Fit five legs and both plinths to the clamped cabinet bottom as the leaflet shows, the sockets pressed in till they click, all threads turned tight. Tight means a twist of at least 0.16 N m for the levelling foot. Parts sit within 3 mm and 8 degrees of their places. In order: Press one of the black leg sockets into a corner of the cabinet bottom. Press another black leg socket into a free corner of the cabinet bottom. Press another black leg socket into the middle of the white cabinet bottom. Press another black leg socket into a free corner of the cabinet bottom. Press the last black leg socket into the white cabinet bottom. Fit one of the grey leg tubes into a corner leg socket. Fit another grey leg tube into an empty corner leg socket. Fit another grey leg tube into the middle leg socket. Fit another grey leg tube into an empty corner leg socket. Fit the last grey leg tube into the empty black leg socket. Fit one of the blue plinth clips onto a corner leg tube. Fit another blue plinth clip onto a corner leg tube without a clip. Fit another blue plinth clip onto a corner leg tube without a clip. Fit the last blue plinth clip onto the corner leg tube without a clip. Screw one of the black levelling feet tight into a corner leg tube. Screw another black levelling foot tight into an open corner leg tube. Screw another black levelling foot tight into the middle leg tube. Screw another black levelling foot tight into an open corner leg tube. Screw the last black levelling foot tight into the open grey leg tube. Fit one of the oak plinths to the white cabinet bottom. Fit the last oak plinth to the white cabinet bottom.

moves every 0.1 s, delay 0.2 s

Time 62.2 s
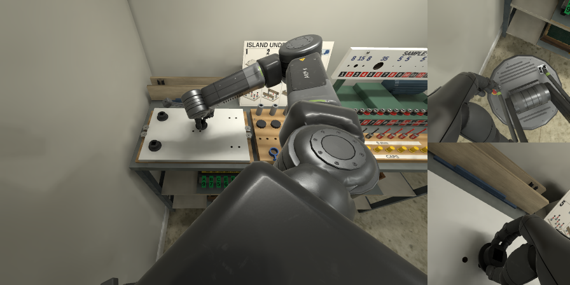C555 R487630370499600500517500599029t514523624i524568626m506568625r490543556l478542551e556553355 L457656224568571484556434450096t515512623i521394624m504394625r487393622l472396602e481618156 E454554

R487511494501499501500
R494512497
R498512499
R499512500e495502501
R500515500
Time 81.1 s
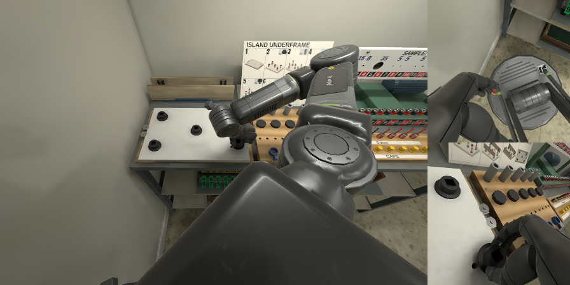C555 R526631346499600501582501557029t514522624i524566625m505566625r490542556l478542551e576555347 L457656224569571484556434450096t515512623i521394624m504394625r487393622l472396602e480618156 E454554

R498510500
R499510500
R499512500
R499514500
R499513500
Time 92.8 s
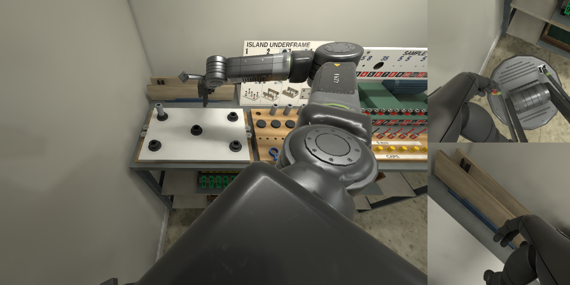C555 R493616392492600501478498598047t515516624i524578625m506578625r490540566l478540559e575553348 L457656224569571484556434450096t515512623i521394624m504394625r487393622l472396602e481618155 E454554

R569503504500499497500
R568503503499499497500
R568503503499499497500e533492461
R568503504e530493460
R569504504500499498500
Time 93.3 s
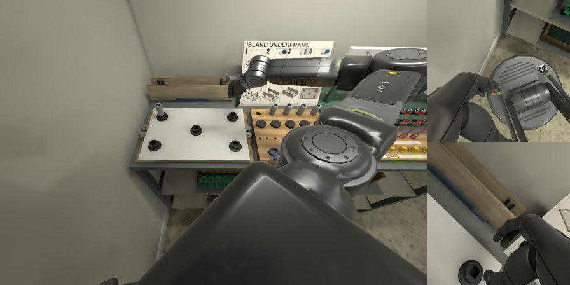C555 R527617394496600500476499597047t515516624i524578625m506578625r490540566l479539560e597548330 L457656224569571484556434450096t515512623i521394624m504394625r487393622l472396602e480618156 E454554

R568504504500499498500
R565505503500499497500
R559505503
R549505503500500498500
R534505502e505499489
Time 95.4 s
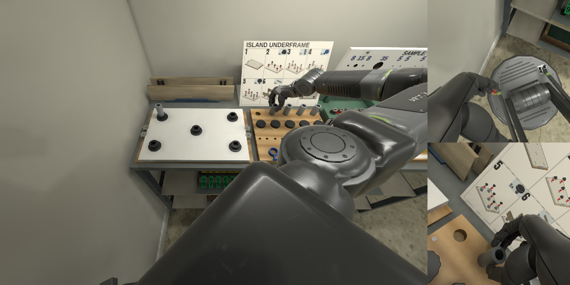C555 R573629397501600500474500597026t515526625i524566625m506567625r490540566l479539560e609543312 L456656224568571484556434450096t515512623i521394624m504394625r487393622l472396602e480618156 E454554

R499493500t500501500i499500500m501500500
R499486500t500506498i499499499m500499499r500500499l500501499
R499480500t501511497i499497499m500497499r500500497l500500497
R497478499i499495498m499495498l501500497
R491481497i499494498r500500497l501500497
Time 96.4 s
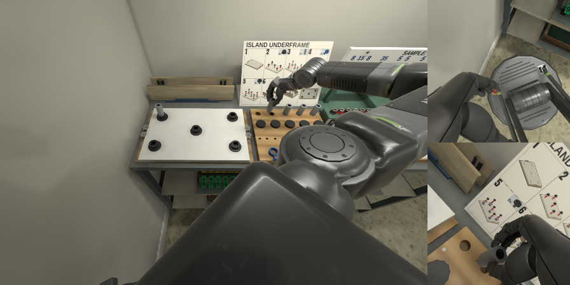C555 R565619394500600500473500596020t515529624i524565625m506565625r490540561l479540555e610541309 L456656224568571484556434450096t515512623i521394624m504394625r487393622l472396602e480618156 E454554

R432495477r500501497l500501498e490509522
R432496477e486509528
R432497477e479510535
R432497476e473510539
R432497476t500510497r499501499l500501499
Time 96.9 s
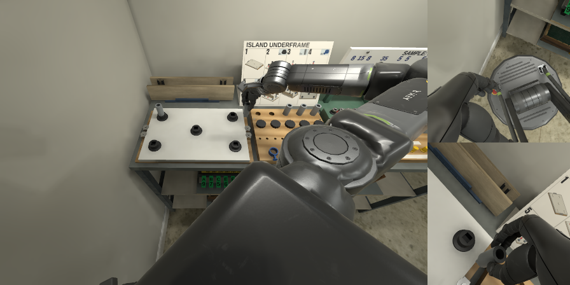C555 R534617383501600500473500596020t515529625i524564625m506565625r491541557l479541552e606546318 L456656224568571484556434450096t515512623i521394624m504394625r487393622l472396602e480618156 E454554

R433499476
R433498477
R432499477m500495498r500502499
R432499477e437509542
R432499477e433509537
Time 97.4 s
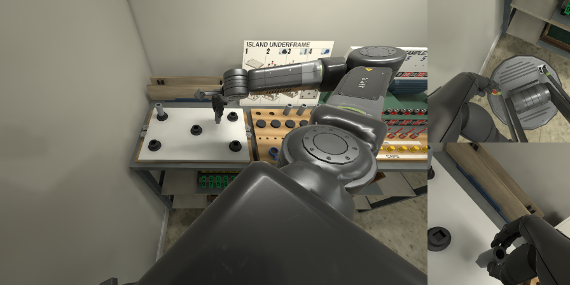C555 R503616371500600500473500596020t515529624i524564625m506565625r490542556l478542551e589551338 L457656224568571484556434450096t515512623i521394624m504394625r487393622l472396602e480618156 E454554

R433498477e429509530
R433500476e428509524
R432500476
R433500477
R437499478
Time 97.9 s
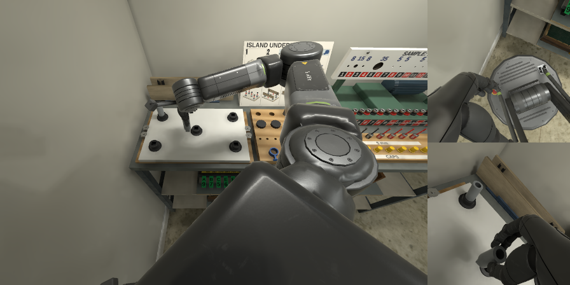C555 R471616360500600500473500596020t515529624i524564625m506564625r490543556l478542551e556556355 L457656224568571484556434450096t515512623i521394624m504394625r487393622l472396602e481618155 E454554

R444500480500501500500
R457500484e453503496
R469500489e468500496
R484499495
hold
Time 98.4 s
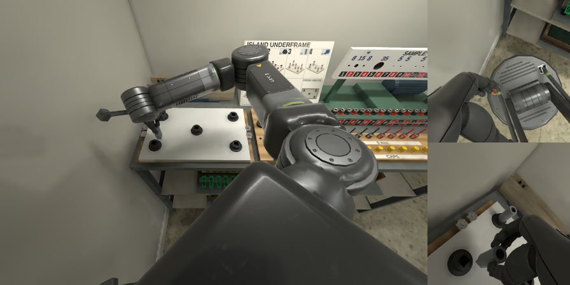C555 R445616350501600500474500597020t515529624i524564625m506564625r490543556l478542551e525559357 L457656224569571484556434450096t515512623i521394624m504394625r487393622l472396602e481618156 E454554

hold
hold
hold
R496503494501500500500
R492507489502500501500
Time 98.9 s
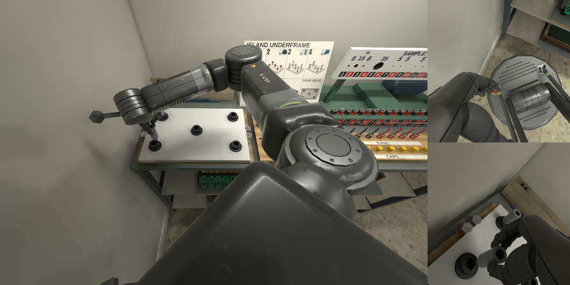C555 R442616349501600500474500597020t515529624i524564625m506564625r490543556l478542551e521559356 L457656224569571484556434450096t515512623i521394624m504394625r487393622l472396602e481618156 E454554

R492510489
R495510494
R498510499501500500500
R499510500
R500510500
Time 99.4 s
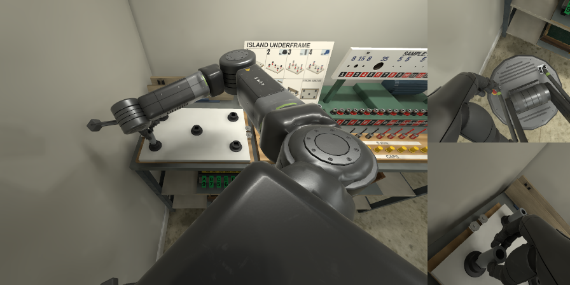C555 R440620346500600502474498597020t515529624i524564625m506564625r490543556l478542551e518562355 L457656224569571484556434450096t515512623i521394624m504394625r487393622l472396602e481618156 E454554

R500510500
R499507500
hold
hold
Rt501507498i500497499m500496498
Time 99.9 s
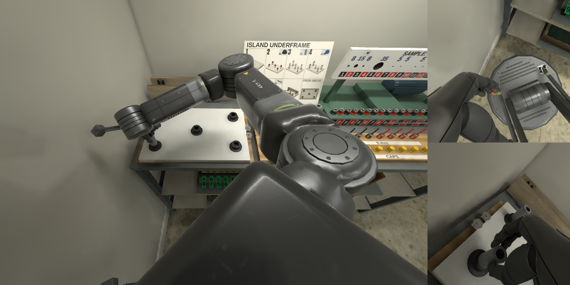C555 R440624346499600503474497596020t514529624i524564625m506564625r490543556l478542551e517564354 L457656224569571484556434450096t515512623i521394624m504394625r487393622l472396602e481618156 E454554

R500500500t500502500i500499500m500499500
Rt500499500i500501500m500501500
R500498500t500499500i500501500m500501500
R500490500t500498500i500502500m500502500
R500481501t500498500i500503500m500503500
R502479502t500495500i500506500m500506500r500499501l500499501e503487503
R507485503t500490500i500511500m500510500r500499502
R519491506500501499500m500509500r500498506l500498505
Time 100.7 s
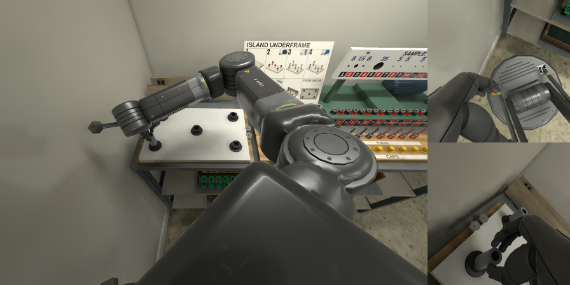C555 R440619346499600503474497596027t514526624i524567626m506568625r490543556l478542551e517563355 L457656224569571484556434450096t515512623i521394624m504394625r487393622l472396602e481618156 E454554

R532494511499503499500t501494500r500499504
R547497516499504500500r500498507
R557498520499504500500r500499505l501499503e561494504
R564499522500504500500l501499503e568492499
R565499522500504500500r500500502e570491493
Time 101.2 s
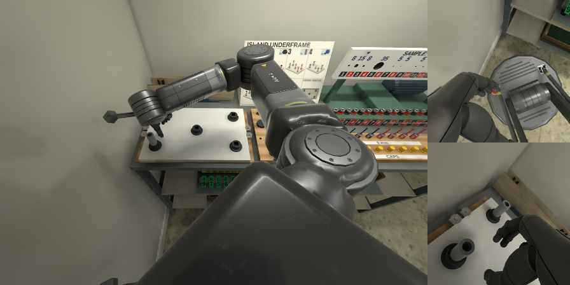C555 R454616351500600502477498597046t515516624i524577626m506577625r490540563l478539556e529559357 L457656224569571484556434450096t515512623i521394624m504394625r487393622l472396602e481618156 E454554

R565501521500504500500e573491487
R565501521500504500500l500501501
R565500522499505500500
R565501522499505499500
R564501522500505499500
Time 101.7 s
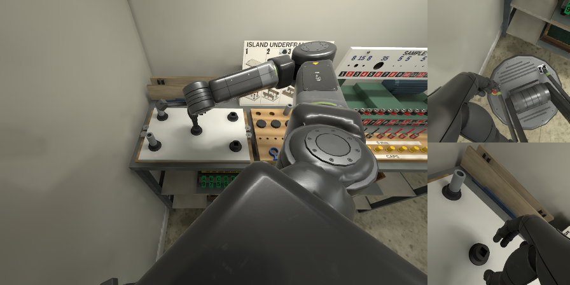C555 R486616361499600502484498599046t515516624i524578626m506577625r490540566l479539559e563555353 L457656224569571484556434450096t515512623i521394624m504394625r487393622l472396602e481618155 E454554

R565502522500504499500
R565501522500504500500
R566502522499504500500
R564502522500505500500e539489453
R565502523500505500500
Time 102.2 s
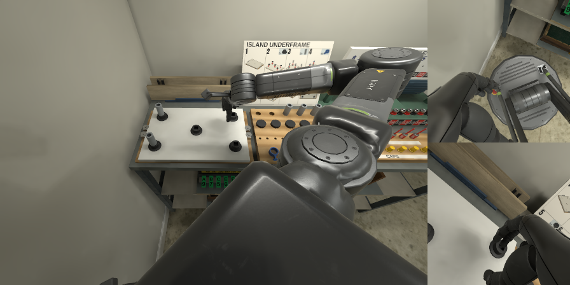C555 R518617372500600501491499600046t515516624i524578626m506578625r490540566l479539559e593550334 L457656224569571484556434450096t515512623i521394624m504394625r487393622l472396602e480618156 E454554

R565502522500505500500
R565502522500504499500
R565502522500504499500e516492467
R565503522500505499500
R565504522500505500500
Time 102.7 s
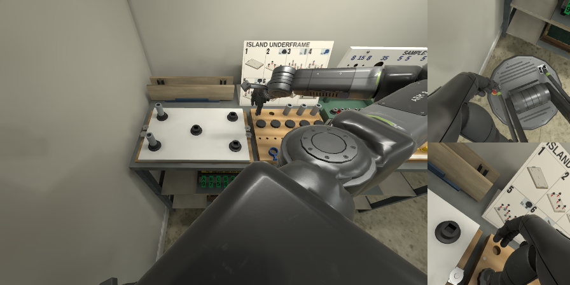C555 R550618383500600501498499600046t515516624i524578626m506578625r490540566l479539559e608544314 L457656224569571484556434450096t515512623i521394624m504394625r487393622l472396602e480618156 E454554

R564504521500505500500
R559504520500504500500
R552504518500503500500e501496496
R540504514500503499500
R526504509
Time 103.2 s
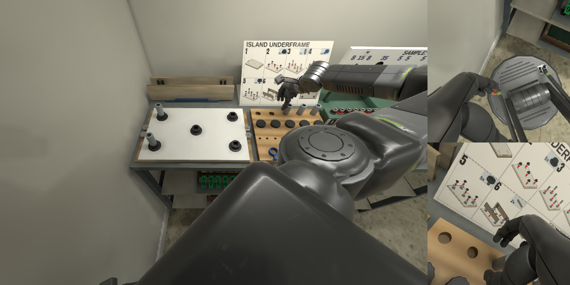C555 R580621394499600500506500600046t515516624i524578626m506578625r490540566l479539559e611540305 L456656224568571484556434450096t515512623i521394624m504394625r487393622l472396602e480618156 E454554

R512502504
hold
hold
hold
R498499500
hold
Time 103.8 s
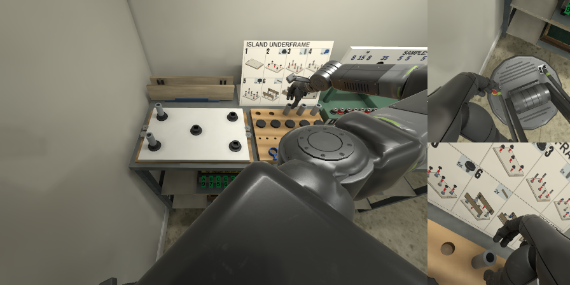C555 R591622397500600500508500600046t515516624i524578626m506578625r490540566l479539559e611539306 L456656224569571484556434450096t515512623i521394624m504394625r487393622l472396602e480618156 E454554

R497499500
hold
R497499500
hold
R498499500
hold
R498502500500501500500t500505500i500494500m500495500
R498509499
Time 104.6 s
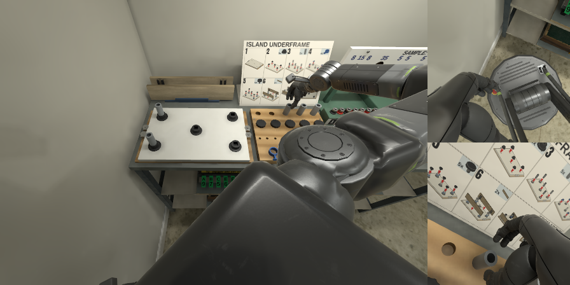C555 R590622397500600500508500600046t515516624i524578626m506578625r490540566l479539559e611539306 L456656224568571484556434450096t515512623i521394624m504394625r487393622l472396602e480618156 E454554

R499514499500501500500t500505500i500494500m500495500
R499516499t500504500i500494500m500495500
R499513500t500504500i500494500m500495500
Rt500504500i500494500m500495500
Rt500505500i500494500m500495500
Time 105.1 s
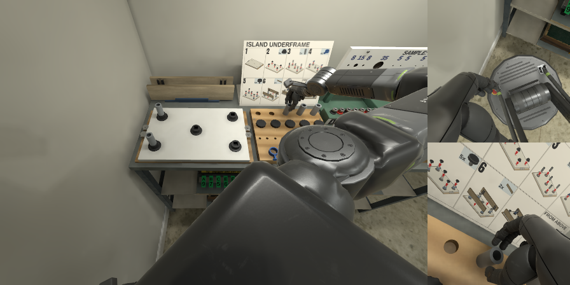C555 R590628397500600500509500600033t515522625i524569626m506571625r490540566l479539559e611541307 L456656224568571484556434450096t515512623i521394624m504394625r487393622l472396602e480618156 E454554

R498499500500499500500t500505500i500494500m500495500
Rt500505500i500494500m500495500
R499499500500499500500t499500500i500499500m500495500
R499495500t500503499i499497499m500499499
R499490500t501508498i499495498m500498499r500500499l500500499
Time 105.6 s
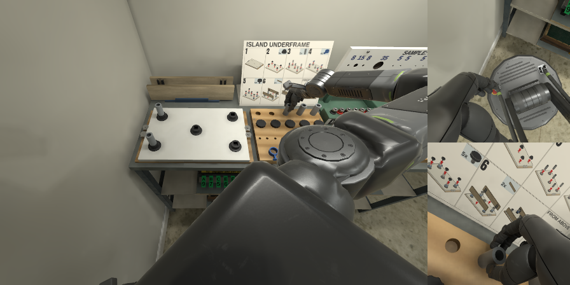C555 R590629397500600500508500600022t515526625i524562626m506564626r490540566l479539559e610541308 L456656224569571484556434450096t515512623i521394624m504394625r487393622l472396602e480618156 E454554

R498483500t501512497i499494498m500498498r500500497l501500497
R498478499t501510498i499495499
R495479499r500500497
R488484497r500500497l500500498
R475490494i499494498l500500498e502502496
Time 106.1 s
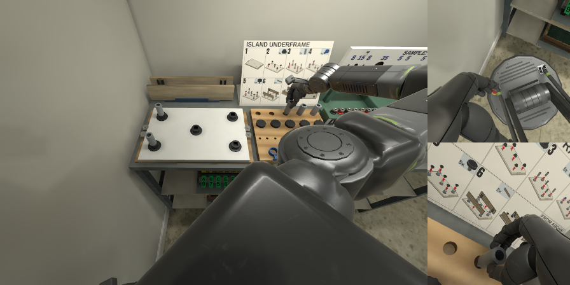C555 R590622397500600500508500600021t515527624i524562626m506564625r490540563l479539557e611539306 L456656224568571484556434450096t515512623i521394624m504394625r487393622l472396602e480618156 E454554

R461493491r500500497l500500498e501505500
R448494488r500500497l500501498e499507505
R439495486t502510498m500496499l500501498e496507512
R434495484t502511498i499494498r500501498l500501498e493509518
R433495484i499493498l500501498e490509523
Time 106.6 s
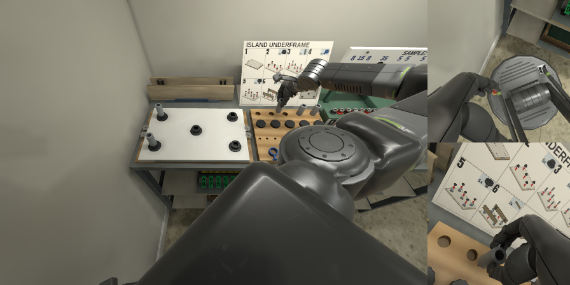C555 R574619393500600500508500600021t515527624i524562626m506564625r490540559l479540553e611540306 L456656224568571484556434450096t515512623i521394624m504394625r487393622l472396602e480618156 E454554

R432496483t502511497r500501498e486511529
R433497483r499501499l500501499
R432497484
R432498484
R432498484r500502499
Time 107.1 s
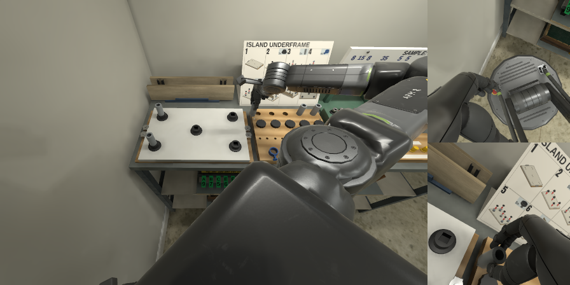C555 R542617384500600501508499600020t515527624i525562626m506564625r490541557l478541551e606545318 L456656224568571484556434450096t515512623i521394624m504394625r487393622l472396602e480618156 E454554

R432498483
R432498483
R432498483
R436499484499501500500
R441499485e444508531
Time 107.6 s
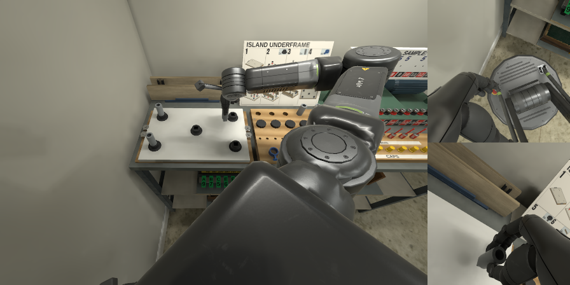C555 R510616376500600500508500600020t515527624i525562626m506564625r490543556l478542551e587551339 L457656224568571484556434450096t515512623i521394624m504394625r487393622l472396602e480618156 E454554

R451499488e452504523
R463498491e463502515
R477499494e478503508
Re490502503
hold
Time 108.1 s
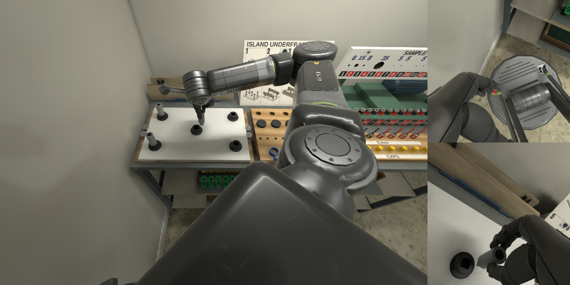C555 R487616370500600500509500600020t515527624i525562626m506564625r490543556l478542551e564555353 L457656224568571484556434450096t515512623i521394624m504394625r487393622l472396602e481618155 E454554

hold
hold
R498499500
hold
R495501498501503501500
R489504495503507502500
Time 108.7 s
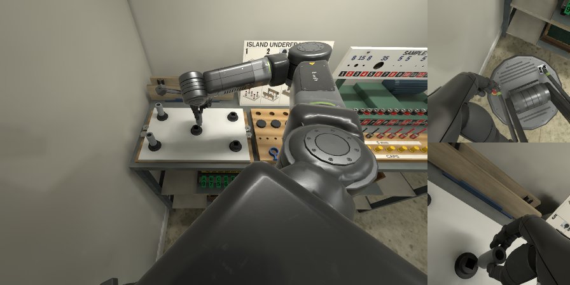C555 R485616369500600499509501600020t515527624i525562626m506564625r490543556l478542551e561556354 L457656224568571484556434450096t515512623i521394624m504394625r487393622l472396602e481618155 E454554

R487508493503509502500
R490509495502506501500
R495510498501503500500
R498509500
R499510500
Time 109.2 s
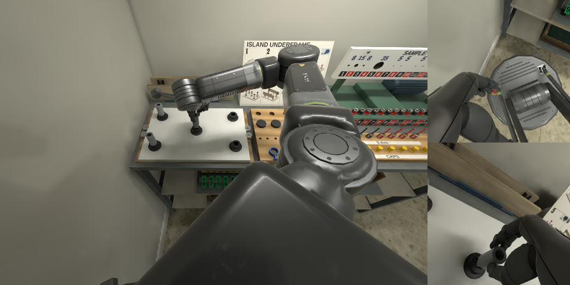C555 R482618368497600503518498598020t515527624i525562626m506564625r490543556l478542551e555558355 L457656224569571484556434450096t515512623i521394624m504394625r487393622l472396602e481618156 E454554

R499510500
R499509500
Rt503510498m500495498
R498501500
hold
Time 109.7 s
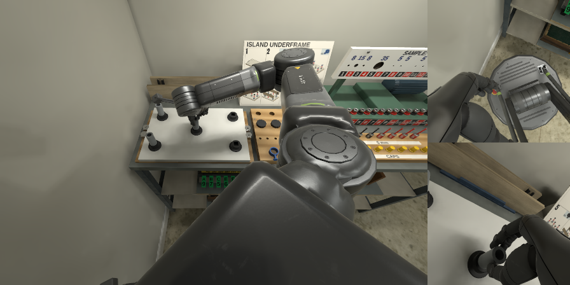C555 R482623367497600503518497598020t515527624i525562626m506564625r490543556l478542551e554560355 L457656224568571484556434450096t515512623i521394624m504394625r487393622l472396602e481618156 E454554

hold
R499500500t502508498i498494498m500497499
Rt501503500i499498500m500499500
Rt500499500i500501500m500501500
R499498500t500499500i501501500m500502500
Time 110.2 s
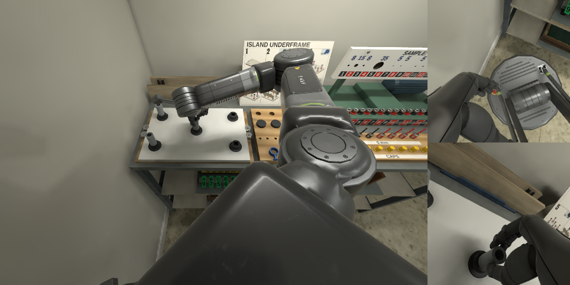C555 R482623368497600503519497598020t516527624i524562626m506563625r490543556l478542551e554560355 L457656224568571484556434450096t515512623i521394624m504394625r487393622l472396602e481618156 E454554

R498490500t500498500i500502500m500502500
R499481500t500498500i500502500m500503500
R501479501t500495500i500507500m500505500r500499501l500499501
R506484502t500490500i500513499m500511500r500500503
R518491504500501500500t500492500i499512499m500510500r500499504l501498505
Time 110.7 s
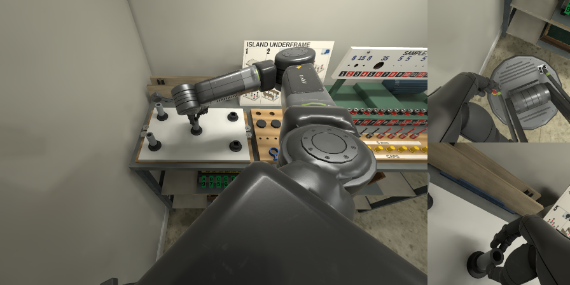C555 R482620367497600503519497598026t515525625i524564626m506566625r490543556l478542551e554559355 L457656224568571484556434450096t515512623i521394624m504394625r487393622l472396602e481618155 E454554

R531494507500502500500r500498507l501499504
R546497511499502499500m500503500r500499504l501498504
R556498513499502499500r500501503l500499504
R563499515r500500502l500500504
R565499515500502500500
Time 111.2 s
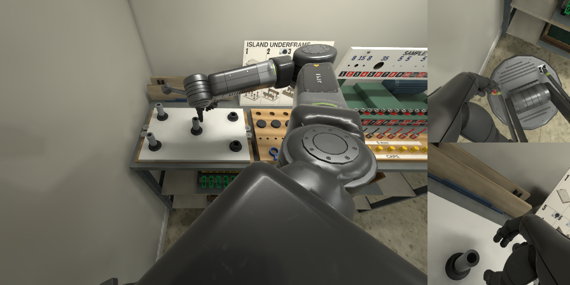C555 R493615370498600503520498598047t515516625i524578625m506577625r490541563l479539556e567556352 L457656224569571484556434450096t515512623i521394624m504394625r487393622l472396602e481618155 E454554

R565500515500503500500
R565501515500503499500r500499501
R565501515499503499500r500499501e543486455
R565502515
R565502515500502500500r500500501
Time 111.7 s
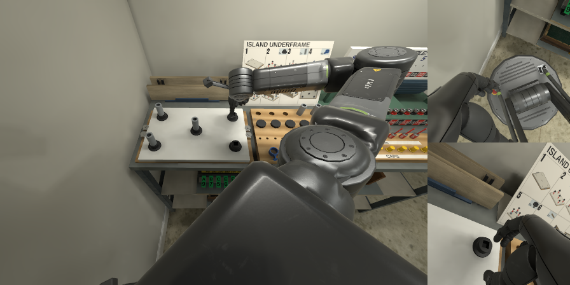C555 R525616378498600502524498597047t515515625i524578625m506578625r490541565l478539560e594549334 L457656224569571484556434450096t515512623i521394624m504394625r487393622l472396602e480618156 E454554

R565502514500502499500
R566502515500503499500
R565502515500503499500e516491466
R565503515500503499500e512493471
R564503515e508494478
